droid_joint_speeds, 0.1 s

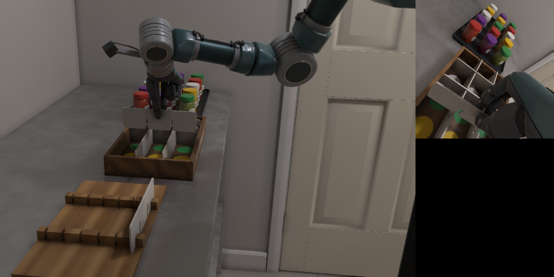R joints 21 20 -26 92 -13 -115 102, 500 -259 115, 1 -5 -100, 3 -100 5, 0, tips 15 41 124, 24 54 125, 6 53 125, -10 43 56, -22 42 51. Torso joints 871. Base. Camera 283 761 446, 9 -93 -36, -99 -10 3

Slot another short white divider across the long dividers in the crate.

[-0.05, -0.03, 0.00, -0.13, -0.02, 0.15, 0.06, 1.00, 0.000, 0.000, 0.000, 0.000, 0.000, 0.000, 0.000, 0.000, 0.000, 0.000, 0.000, 0.000, 0.000, 0.000, 0.000, 0.000, 0.000, 0.000, 0.00]
